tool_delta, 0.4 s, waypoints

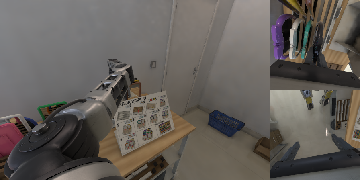R 295 158 -20, 0 100 0, -57 0 82, 110. L -155 307 650, 0 100 0, 47 0 -88, 15. Base. Head 55 25. Camera 563, 0 42 91, 100 0 0

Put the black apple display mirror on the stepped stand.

R500500500 L499492512501500500485 B500500500
